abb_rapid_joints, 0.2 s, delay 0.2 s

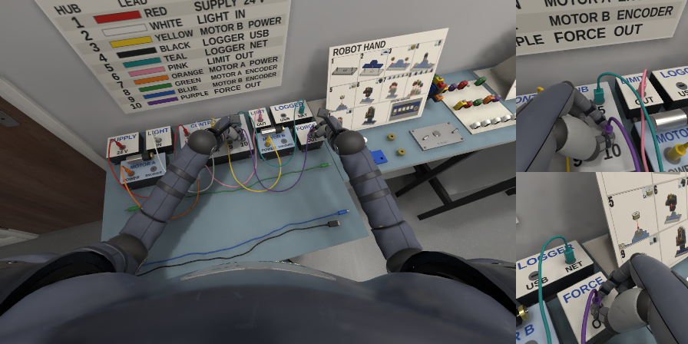R joints 7 20 -16 102 5 -56 71, 577 -195 65, 34 46 -82, 81 -59 0, 0, tips 14 37 123, 16 58 126, 7 45 63, -10 43 56, -22 42 51. L joints 13 14 -29 99 7 -55 65, 564 61 62, 19 -54 -82, -94 -33 0, 0, tips 14 -35 125, 17 -55 126, 6 -45 63, -10 -43 56, -22 -42 51. Torso joints 774. Base. Head 0 63. Camera 113 0 665, 45 0 -89, 0 -100 0
T_ROB_R: MoveAbsJ [7.3,19.7,-16.5,101.9,4.7,-56.1,71.1], vmax, fine, tool0;
T_ROB_R: g_MoveTo 0.0;
T_ROB_R: Set_thumb [14.0,36.8,123.4];
T_ROB_R: Set_index [16.4,57.6,125.8];
T_ROB_R: Set_middle [6.9,45.1,62.8];
T_ROB_R: Set_ring [-9.8,42.9,55.9];
T_ROB_R: Set_little [-22.3,42.0,50.9];
T_ROB_L: MoveAbsJ [12.9,14.4,-29.4,98.7,6.9,-54.9,65.3], vmax, fine, tool0;
T_ROB_L: g_MoveTo 0.4;
T_ROB_L: Set_thumb [13.9,-34.7,124.6];
T_ROB_L: Set_index [16.8,-55.4,126.0];
T_ROB_L: Set_middle [6.5,-44.8,63.0];
T_ROB_L: Set_ring [-10.0,-42.7,56.2];
T_ROB_L: Set_little [-21.8,-41.5,51.0];
Set_torso [774.3];
Set_base [0.0,0.0,0.0];
Set_head [0.0,63.1];

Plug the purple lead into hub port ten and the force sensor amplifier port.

T_ROB_R: MoveAbsJ [7.3,19.8,-16.4,102.2,4.9,-56.5,71.0], vmax, fine, tool0;
T_ROB_R: Set_thumb [18.0,61.2,113.4];
T_ROB_R: Set_index [20.7,31.6,113.8];
T_ROB_R: Set_middle [6.8,45.1,62.7];
T_ROB_R: Set_ring [-9.9,43.0,55.8];
T_ROB_R: Set_little [-21.4,41.6,51.4];
T_ROB_L: MoveAbsJ [12.9,14.4,-29.4,99.0,6.8,-55.2,65.3], vmax, fine, tool0;
T_ROB_L: g_MoveTo 0.0;
T_ROB_L: Set_thumb [16.7,-52.2,118.6];
T_ROB_L: Set_index [19.8,-36.9,119.0];
T_ROB_L: Set_middle [6.5,-44.8,62.0];
T_ROB_L: Set_ring [-10.1,-42.8,55.8];
T_ROB_L: Set_little [-21.8,-42.5,50.0];
Set_base [0.1,0.0,0.0];
